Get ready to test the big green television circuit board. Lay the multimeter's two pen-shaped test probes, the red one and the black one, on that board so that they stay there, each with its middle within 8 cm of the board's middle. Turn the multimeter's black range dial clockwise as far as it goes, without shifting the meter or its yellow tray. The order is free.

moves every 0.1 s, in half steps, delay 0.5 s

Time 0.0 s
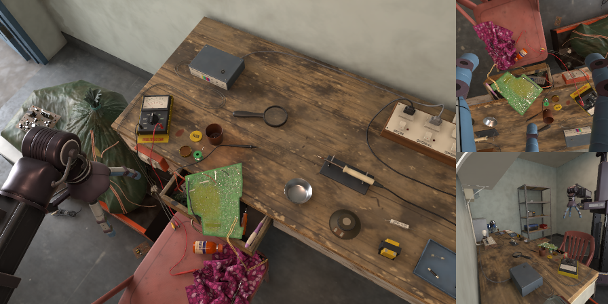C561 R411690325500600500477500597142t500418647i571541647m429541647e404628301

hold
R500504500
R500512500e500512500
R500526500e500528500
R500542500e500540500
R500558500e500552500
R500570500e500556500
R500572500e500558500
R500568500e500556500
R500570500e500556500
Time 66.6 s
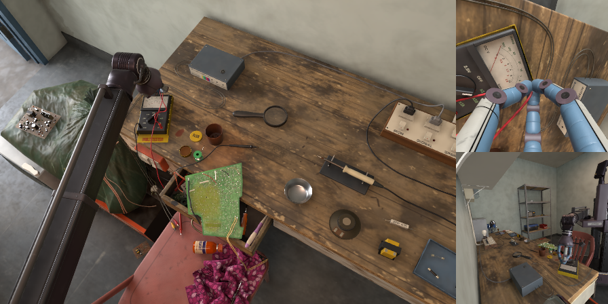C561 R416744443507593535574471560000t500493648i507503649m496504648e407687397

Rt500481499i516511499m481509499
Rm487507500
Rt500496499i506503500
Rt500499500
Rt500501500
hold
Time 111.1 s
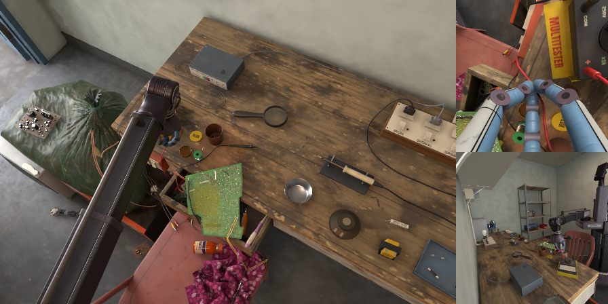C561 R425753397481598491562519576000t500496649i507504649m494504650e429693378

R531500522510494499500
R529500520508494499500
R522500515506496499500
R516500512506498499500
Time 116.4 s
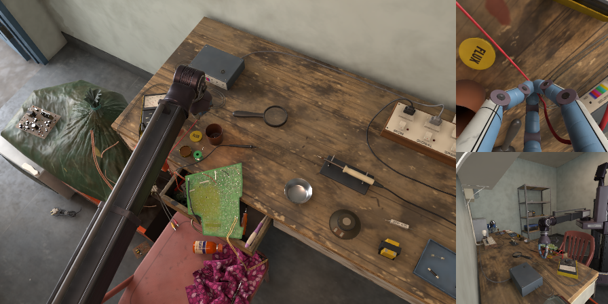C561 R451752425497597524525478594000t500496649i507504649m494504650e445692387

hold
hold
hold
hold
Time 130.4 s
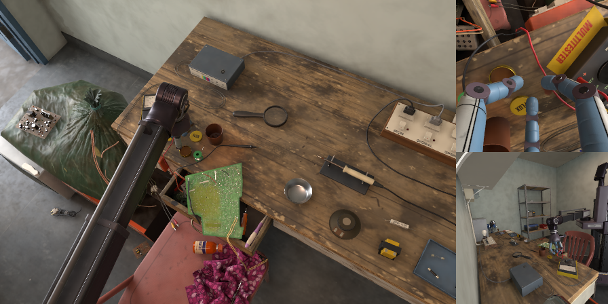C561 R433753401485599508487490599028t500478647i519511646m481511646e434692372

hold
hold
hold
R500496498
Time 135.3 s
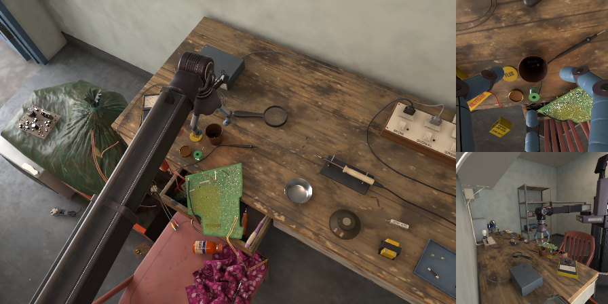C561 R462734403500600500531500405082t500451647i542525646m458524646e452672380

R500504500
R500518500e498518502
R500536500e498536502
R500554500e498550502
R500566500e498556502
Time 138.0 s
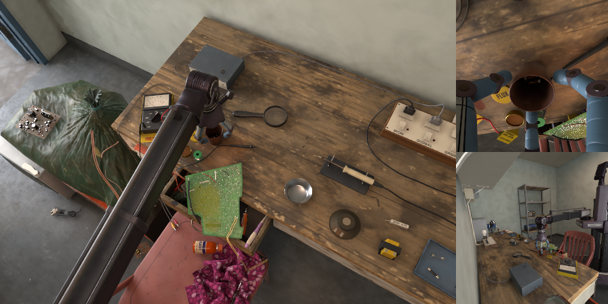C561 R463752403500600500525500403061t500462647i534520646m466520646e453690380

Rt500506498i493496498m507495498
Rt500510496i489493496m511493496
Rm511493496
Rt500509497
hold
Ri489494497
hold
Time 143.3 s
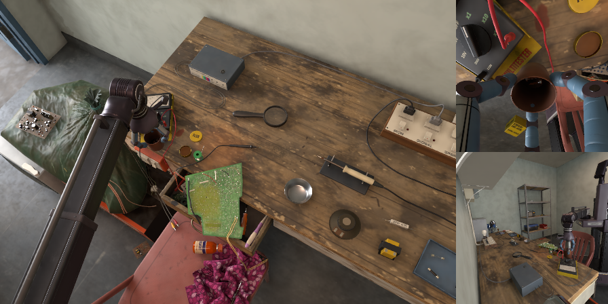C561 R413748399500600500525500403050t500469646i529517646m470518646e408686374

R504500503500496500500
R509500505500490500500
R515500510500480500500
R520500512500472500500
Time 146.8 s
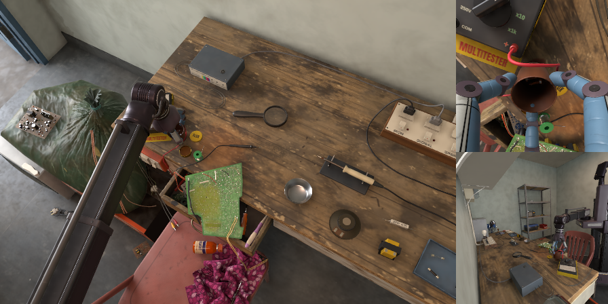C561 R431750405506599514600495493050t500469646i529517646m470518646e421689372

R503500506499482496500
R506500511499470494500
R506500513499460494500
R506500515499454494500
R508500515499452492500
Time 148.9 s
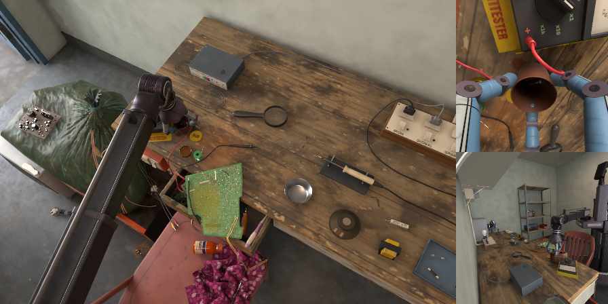C561 R435750413507598516556483581050t500469646i529517646m470517646e424690379

R508498511497452492500
R507498509497452490500
R507500509499456492500
R507500507499460492500
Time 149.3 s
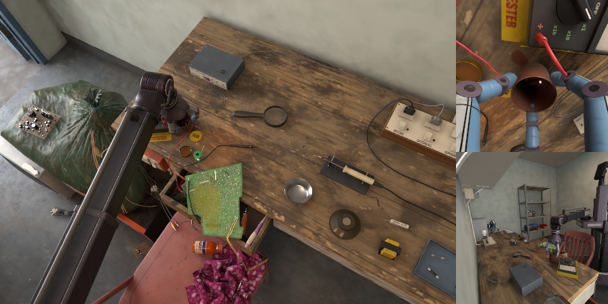C561 R436751415507598516531482593050t500469646i529517646m470517646e425690381

R505500505499470494500
R503500504497478496500
hold
hold
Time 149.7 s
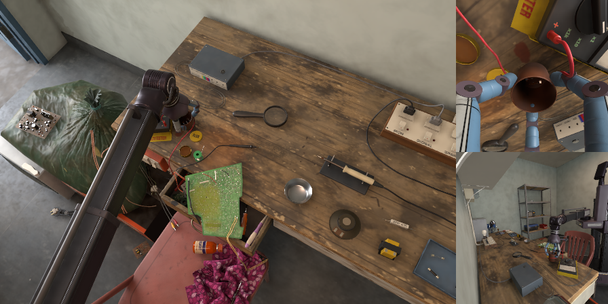C561 R438750417507598517503483599050t500469646i529517646m470517646e426690382

hold
hold
hold
hold
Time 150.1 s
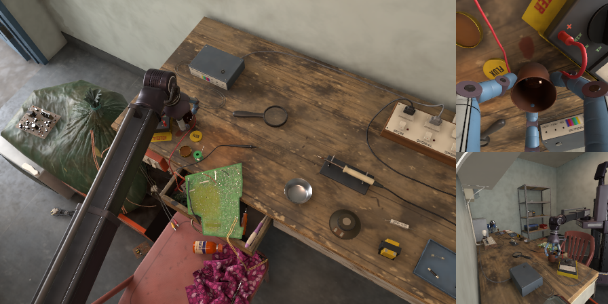C561 R438750418507598517485484598050t500469646i529517646m470517646e427690383

R503498504500492498500
R507498505499482496500
R509498509499470494500
R511500511499462494500
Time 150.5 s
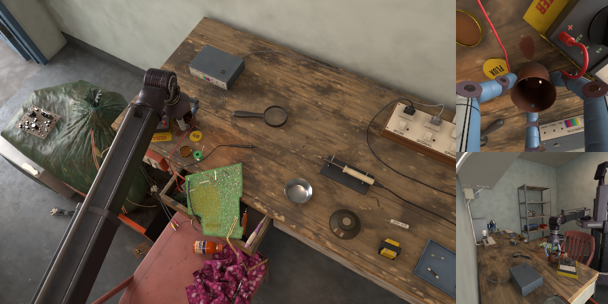C561 R438750418507598517484485598050t500469646i529517646m470517646e427690383

R514500514499458492500
R514500514499456492500
R516498514497454490500
R516498512497452490500
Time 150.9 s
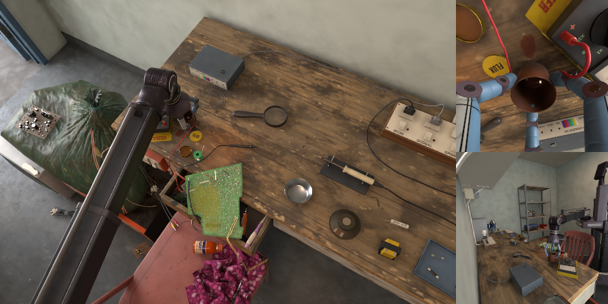C561 R439750418507598517478485596050t500469646i529517646m470517646e427690384

R516498512497452490500
R513500510499454492500
R513500510499456492500
R511500509499462492500
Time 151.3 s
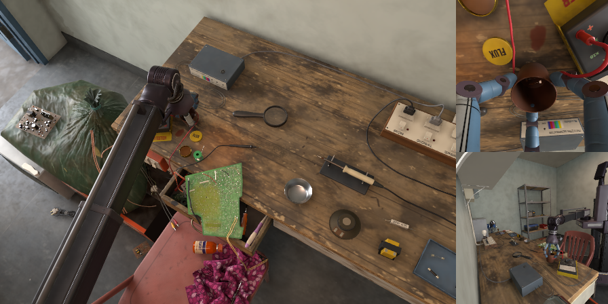C561 R441750421507598518455487588050t500469646i529517646m470517646e429690385

R511500507499470494500
R506500503499478496500
R504500501
R500500502500494498500
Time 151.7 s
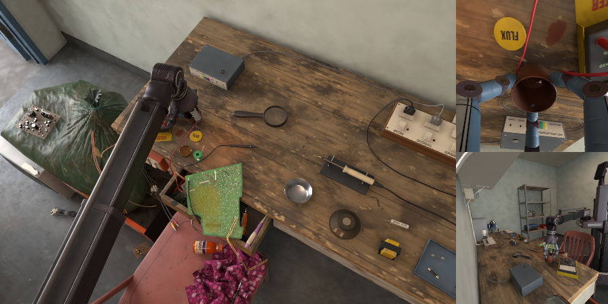C561 R443750423507598518431492572050t500469646i529517646m470517646e431690388

hold
R500500500
hold
hold
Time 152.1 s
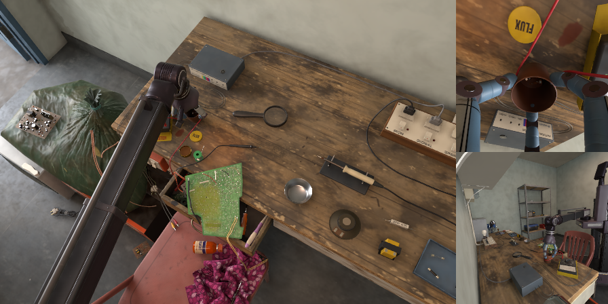C561 R445750424507598519420495559050t500469646i529517646m470517646e433690388

hold
hold
R500500500500508502500
R500500500501516504500
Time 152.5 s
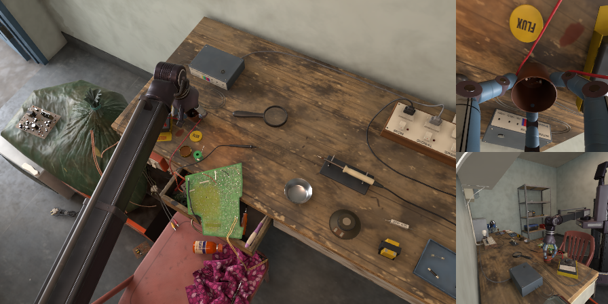C561 R445750424508598519419495558050t500469646i529517646m470517646e433690389

R500500500503526506500
R502500500503534506500
R502500500503538506500
R500500500503540508500
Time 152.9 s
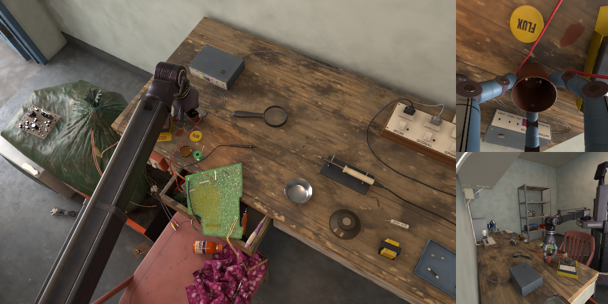C561 R445750424508598519419495558050t500469646i529517646m470517646e433690388

R500500500503540508500
R500500500503542508500
R502500500503542508500
R500500500503540508500
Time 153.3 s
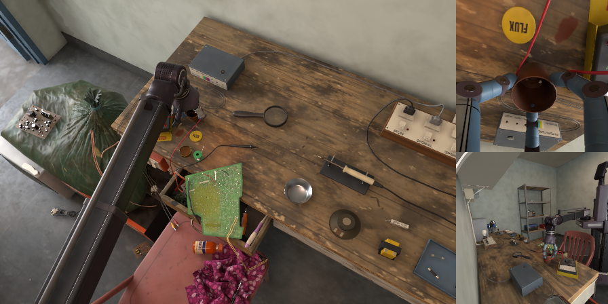C561 R445750424507598519429492570050t500469646i529517646m470518646e433690388

R500500500503538508500
R500500500503534506500
R500500500503526506500
R500500500503518504500
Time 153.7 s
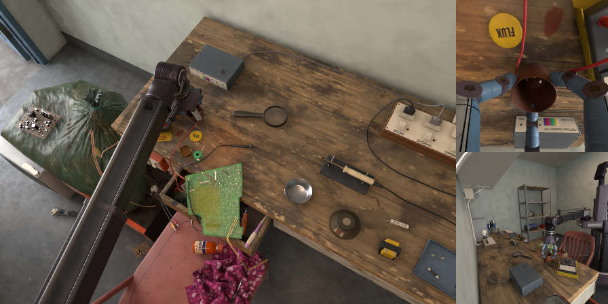C561 R445750424508598518448488585050t500469646i529517646m470518646e433690389

hold
R502500500500506500500
R500500500500502500500
hold
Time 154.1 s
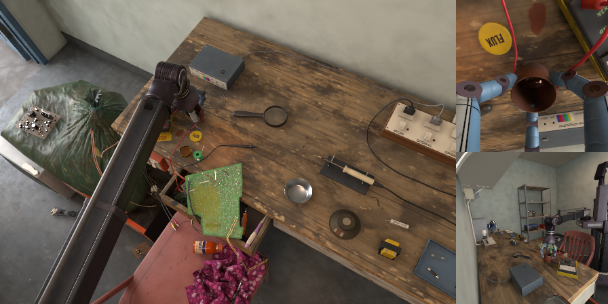C561 R445750424508598518469485594050t500469646i529517646m470518646e433690389

hold
R502500502500492498500
R504500501499482496500
R506500503499470494500
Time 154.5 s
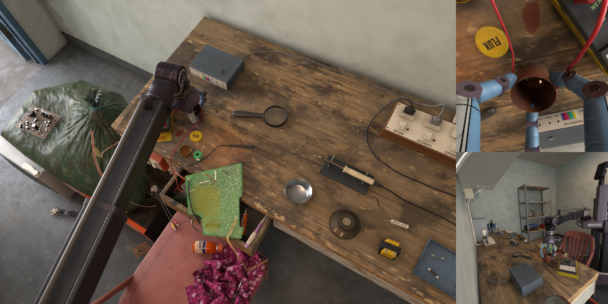C561 R446750424508598518475484595050t500469646i529517646m470518646e433690389

R506498503497460492500
R509498505497456490500
R509500505497454490500
R509500505499454490500
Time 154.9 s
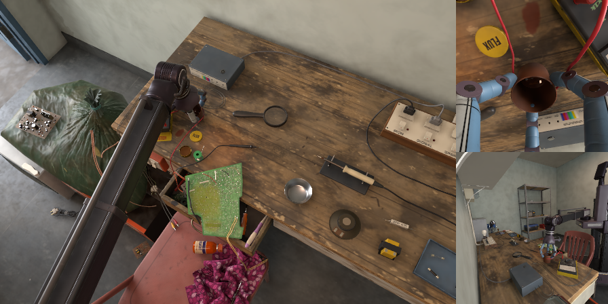C561 R445750424508598519473484595050t500469646i529517646m470518646e433690389

R509500505499452490500
R509498505497452490500
R509498505497454490500
R508500503497456490500
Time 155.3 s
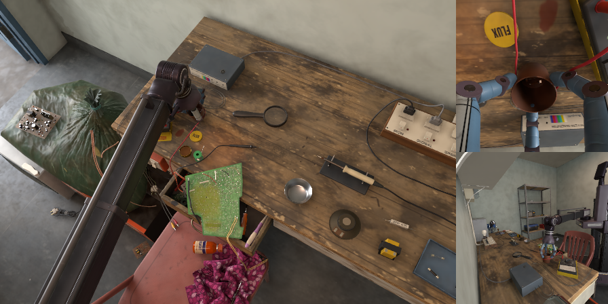C561 R447750425508598519452487587050t500469646i529517646m470518646e434690389

R508500503499460492500
R506500501499470494500
R504498501499478496500
hold
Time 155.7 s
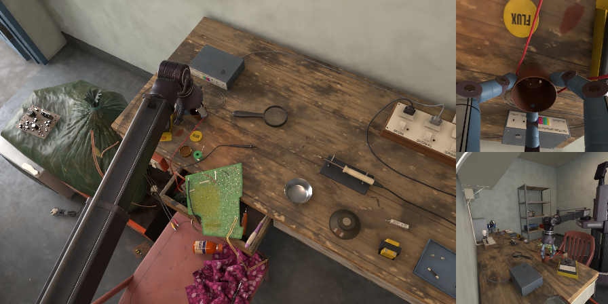C561 R448750426508598519429492570050t500469646i529517646m470518646e435690390

R502498500
R502500500
hold
hold
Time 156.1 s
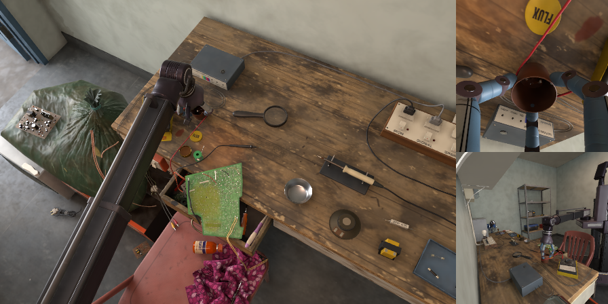C561 R449750426508598520415496553050t500469646i529517646m470518646e437690390

R502500500500492498500
R504500501499484496500
R508500501497472494500
R510500501497464492500
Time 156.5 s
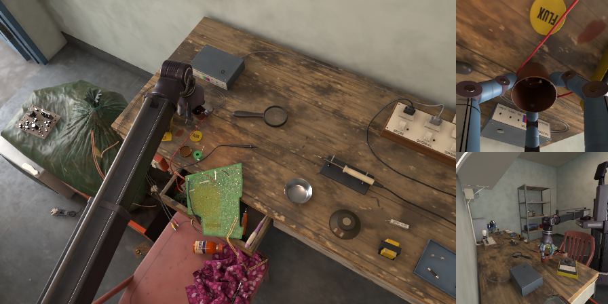C561 R450750426508598520413497550050t500469646i529517646m470518646e437690390

R510500501497460490500
R510500501499458490500
R510500499499458490500
R512500498499458490500
R512498498497458490500
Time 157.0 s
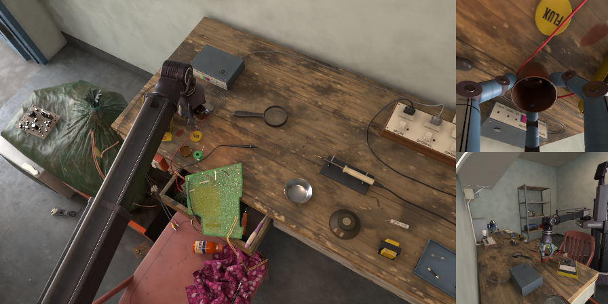C561 R450750426508598520410498543050t500469646i529517646m470518646e437690390

R512498498497458490500
R510498499497458490500
R510500499499458490500
R510500499499458490500
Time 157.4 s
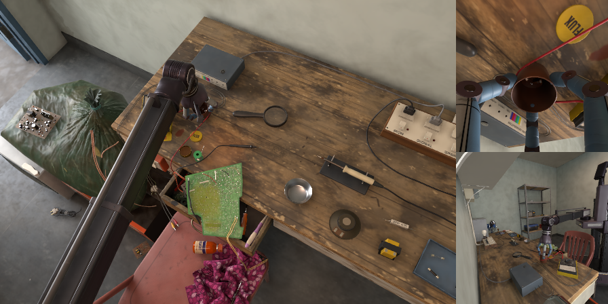C561 R452750426508597521402504520050t500469646i529517646m470518646e439690390

R510500499497458490500
R510498499497458490500
R510498499497458490500
R510498497499460490500
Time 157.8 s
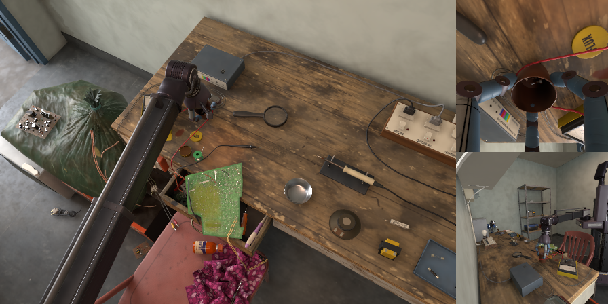C561 R454750426509597521401510495050t500469646i529517646m470518646e440690389

R508498497499464490500
R506500497499472492500
R506498499499480494500
hold
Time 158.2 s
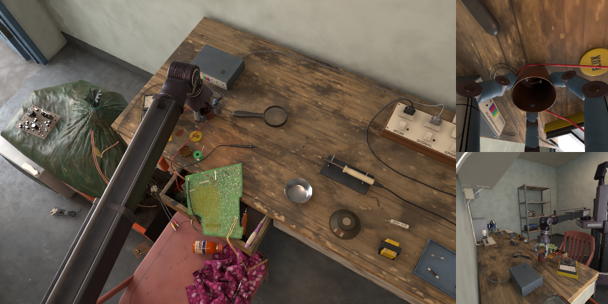C561 R455750426509597522406515470050t500469646i529517646m470518646e442690389

hold
hold
hold
hold
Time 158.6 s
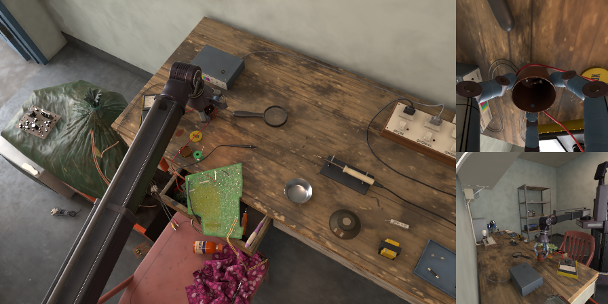C561 R457750426509597523415520451050t500469646i529517646m470518646e443690388

hold
hold
R500500500
R500504500
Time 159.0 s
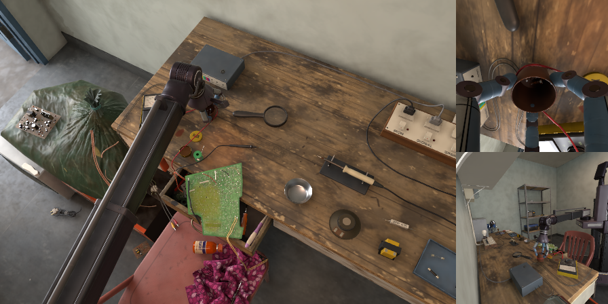C561 R457750426510597523418521447050t500469646i529517646m470518646e443690388

R500506500
hold
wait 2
Ri489493497m511493497
Rt500506498i492495497m509495497
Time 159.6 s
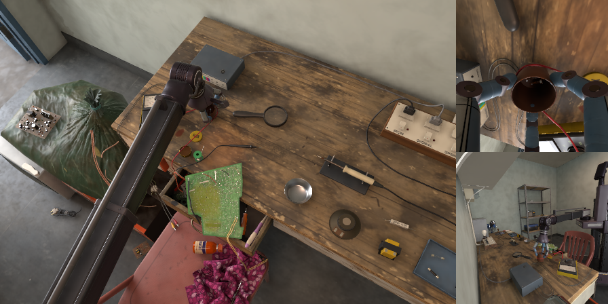C561 R457750426509597523418521447050t500469646i529517646m470518646e443690388

Rt500497500i500499500m501499500
Rt500488500i507504500m493503500
Rt500487500i509505500m492505500
Rt500490500i509505500m492505500
Ri504503500m496503500
Rt500499500i501501500
hold
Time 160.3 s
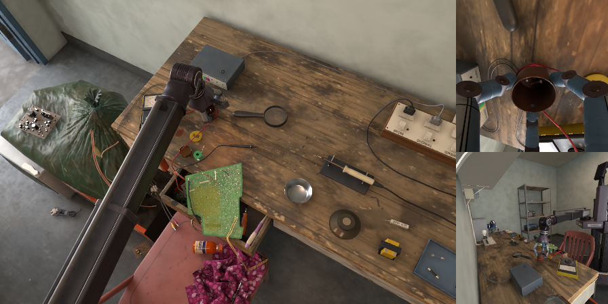C561 R457750426509597523418521447051t500468646i530517646m470518646e443691388

hold
hold
hold
hold
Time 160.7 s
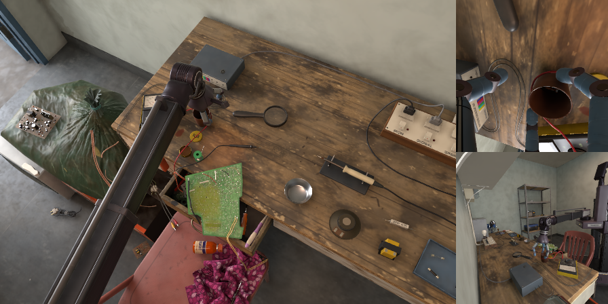C561 R457750426510597523418521447072t500456646i539522646m462522646e443691388

hold
hold
hold
hold
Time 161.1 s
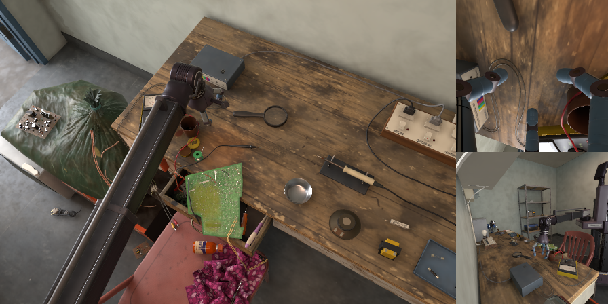C561 R457750426510597523418521447073t500456646i538522646m462522646e443691388

R500498500
R500488500e500488502
R500470500e500470500
R500450498e500456498
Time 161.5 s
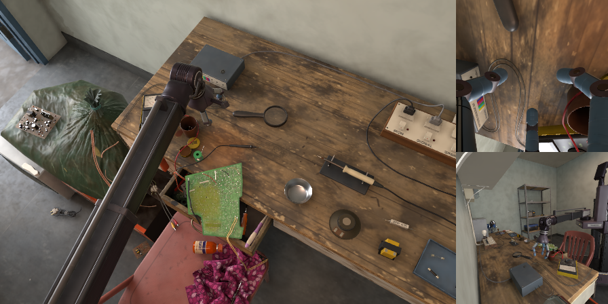C561 R457750426510597523418521447073t500456646i538522646m462522646e443691388

R500436498e499446496
R500430500e499442496
R500430500e499442496
R500434500e500444500
